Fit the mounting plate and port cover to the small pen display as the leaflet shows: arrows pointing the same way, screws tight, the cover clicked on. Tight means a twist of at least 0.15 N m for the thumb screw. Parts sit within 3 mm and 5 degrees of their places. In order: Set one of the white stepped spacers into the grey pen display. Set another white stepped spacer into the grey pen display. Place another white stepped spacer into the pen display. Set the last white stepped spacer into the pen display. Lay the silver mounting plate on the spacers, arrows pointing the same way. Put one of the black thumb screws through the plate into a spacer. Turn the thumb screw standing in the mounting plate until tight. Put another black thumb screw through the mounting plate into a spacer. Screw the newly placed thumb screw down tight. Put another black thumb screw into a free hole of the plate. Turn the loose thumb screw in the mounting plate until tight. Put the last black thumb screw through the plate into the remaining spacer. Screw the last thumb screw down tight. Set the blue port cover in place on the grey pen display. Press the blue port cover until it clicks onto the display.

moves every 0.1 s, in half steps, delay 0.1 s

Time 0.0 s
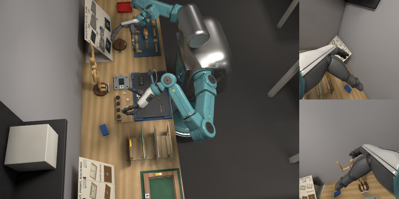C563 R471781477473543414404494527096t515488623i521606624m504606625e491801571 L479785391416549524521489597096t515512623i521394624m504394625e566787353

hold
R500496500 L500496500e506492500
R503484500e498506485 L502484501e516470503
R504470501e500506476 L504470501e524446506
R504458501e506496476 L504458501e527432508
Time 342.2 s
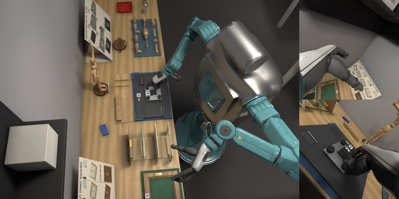C563 R523885467502600501404502472000t502537624i528559625m507544570e581817535 L527747307413549505500489599096t515512623i521394624m504394625e635728301

Rt511506499i495490496
Rt512506499i495490496
Rt513507498i494489495
Ri493489495
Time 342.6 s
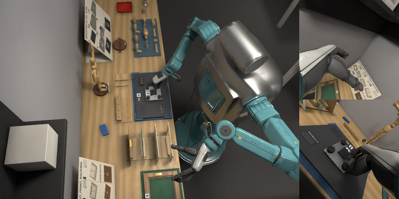C563 R523885467502600501404502472001t504536624i526560625m507544570e581816535 L527747307413549505500489599096t515512623i521394624m504394625e635728301

Rt514509497
Rt514510496i494488495
Rt513511496
Ri498487496
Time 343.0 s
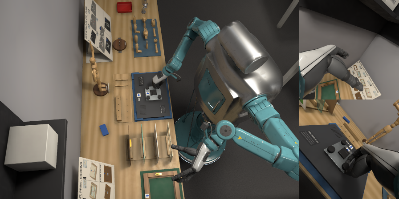C563 R523886467502600501404502472006t510532624i517563625m507544570e581816535 L527747307413549505500489599096t515512623i521394624m504394625e635728301

Rt507497500i498501500
Rt505495500i498503500
Rt505494500i499505500
Rt500496500i501503500
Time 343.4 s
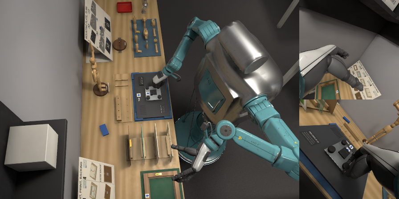C563 R523885466502600500404502471013t516527624i515567625m507544570e581817535 L528747307413549505500489599096t515512623i521394624m504394625e635728301

Rt492499500i507501500
Rt486503500i513497500
Rt484507500i514493500
Rt491508500i509492500
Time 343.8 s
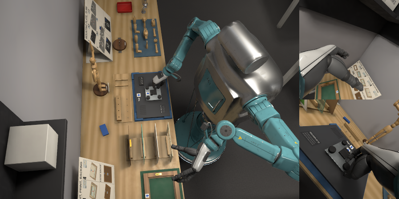C563 R523885467502600501404502472012t503528624i527565625m507544570e581817535 L528747307413549505500489599096t515512623i521394624m504394625e635728301

Rt500511499i501490498
R505502494t509513499i496488497
Rt511514498i494486495
Rt510506500i494489497
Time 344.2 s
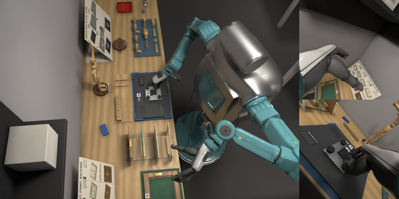C563 R523885467502600501404502472000t503538624i528558625m507544570e581817535 L527747307413549505500489599096t515512623i521394624m504394625e635728301

Rt510505499i494490496
Rt511505499
Rt512506497i494490495
Rt513507497i494489495
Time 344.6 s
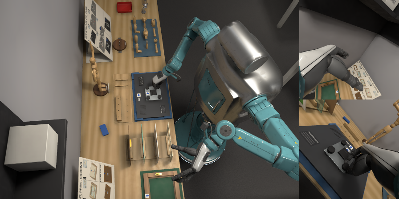C563 R523885467502600501404502472001t504536623i525560625m507544570e581817535 L527747307413549505500489599096t515512623i521394624m504394625e635728301

Rt514508497i494489495
Rt513510497i495488496
Rt512512496
Rt511513496
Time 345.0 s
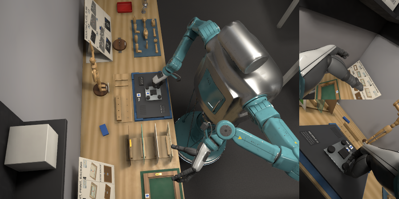C563 R523886467502600501404502472007t511532624i516563625m507544570e581816535 L528747307413549505500489599096t515512623i521394624m504394625e635728301

Rt506497500i499502500
Rt505494500i500505500
Rt503494500
Rt496497500i505502500
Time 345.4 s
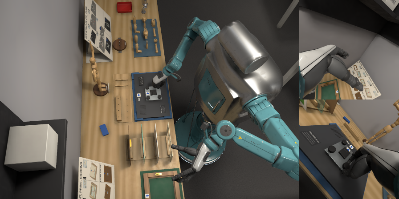C563 R524886466502600500404502471014t516526624i515568625m507544570e581817535 L528747307413549505500489599096t515512623i521394624m504394625e635728301

Rt488501500i511498500
Rt484506500i514494500
Rt488508500i511492500
Rt496510500i504492499
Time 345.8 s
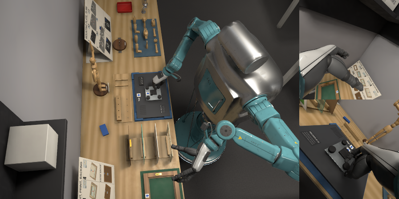C563 R523886467502600501404502472008t501530624i528562625m507544570e581817535 L527747307413549505500489599096t515512623i521394624m504394625e635728301

Rt506512499i498489497
Rt511514498i494486496
Rt511508499i494489496
Rt511506499
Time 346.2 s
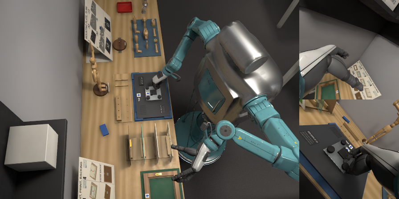C563 R523886467502600501404502472000t503538624i528559625m507544570e581817535 L527747307413549505500489599096t515512623i521394624m504394625e635728301

Rt512506499i494490496
Rt513507498
Rt513508497i494489495
Rt514509497i494488495
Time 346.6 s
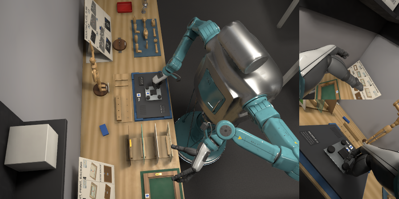C563 R523886467502600501404502472003t505535624i524561626m507544570e581817535 L527747307413549505500489599096t515512623i521394624m504394625e635728301

Rt514510496i494488495
Ri496487495
Rt512513496
Rt507498500i498501500
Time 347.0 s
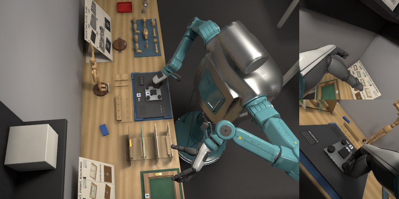C563 R523886467502600501404502472007t511531624i516563625m507544570e581816535 L527747307413549505500489599096t515512623i521394624m504394625e635728301

Rt506495500i499504500
Rt505494500i499505500
Rt498496500i502503500
Rt490500500i508500500
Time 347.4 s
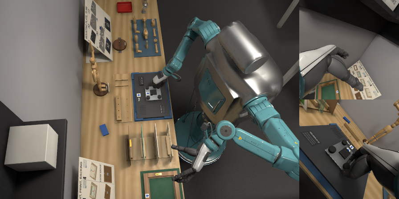C563 R524886466502600501404503471016t516525624i515568625m507544570e581817535 L528747307413549505500489599096t515512623i521394624m504394625e635728301

Rt485505500i514496500
Rt486508500i514493500
Rt493508500i508492499
Rt502511499i500490498
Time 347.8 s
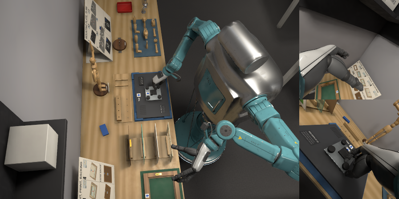C563 R523886467502600501404502472006t500531624i529561625m507544570e581816535 L527747308413549505500489599096t515512623i521394624m504394625e635728301

Rt509513499i495487497
Rt510513498i493486496
Rt511507499i494490496
Rt512506499
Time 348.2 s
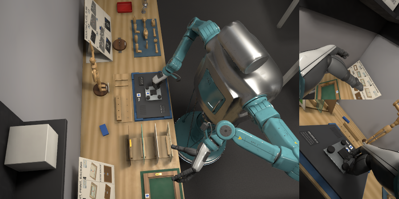C563 R523886467502600501404502472000t502538624i527559626m507544570e581817535 L527747307413549505500489599096t515512623i521394624m504394625e635728301

Rt513506498i495490495
Rt513507498i494489496
Rt514508497i494489495
Rt514509497i494488496
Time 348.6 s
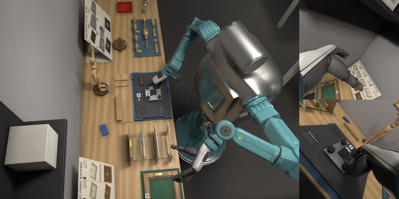C563 R523886467502600501404502472004t505534624i522562625m507544570e581817535 L527747307413549505500489599096t515512623i521394624m504394625e635728301

Rt514511496i495487495
Rt513512496
Ri499486496
Rt506497500i499503500
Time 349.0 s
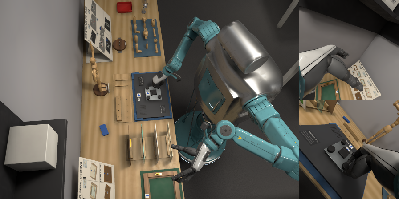C563 R523886467502600501404502472008t512531624i515563625m507544570e581816535 L527747307413549505500489599096t515512623i521394624m504394625e635728301

Rt505494500i499506500
Rt503495500i500505500
Rt494497500i506502500
Rt487502500i512497500
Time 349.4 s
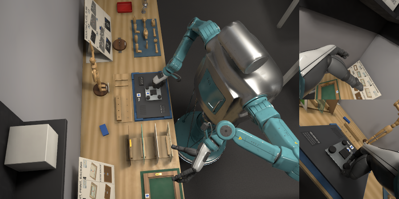C563 R524886466502600501404502471016t515525624i516568625m507544570e581817535 L528747307413549505500489599096t515512623i521394624m504394625e635728301

Rt485506500i515493500
Rt489508500i510492499
Rt498510500i503491499
R505500494498498499500t507513499i497489497
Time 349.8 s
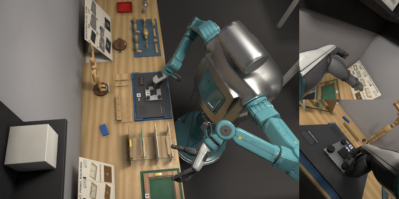C563 R523886467502600501404502472004t500533624i530561625m507544570e581816535 L527747308413549505500489599096t515512623i521394624m504394625e635728301

Rt511514498i493486496
Rt511507499i494489496
hold
Rt512505499i495490496
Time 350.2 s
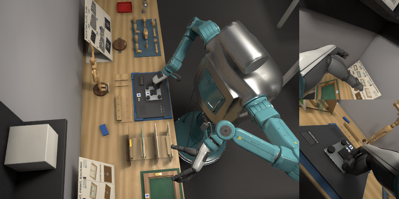C563 R523886467502600500404502471000t503538623i527559625m507544570e581816535 L527747307413549505500489599096t515512623i521394624m504394625e635728301

Rt512505498i494490495
Rt512506497i493490495
Rt513507497
Rt513509497i495488496
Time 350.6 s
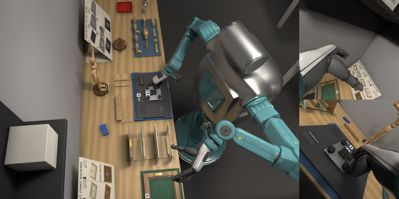C563 R523886467502600500404502471004t507534623i520562625m507544570e581816535 L527747307413549505500489599096t515512623i521394624m504394625e635728301

Rt512511497
Rt511512496
Rt506496500i498501500
Rt505494500i499504500
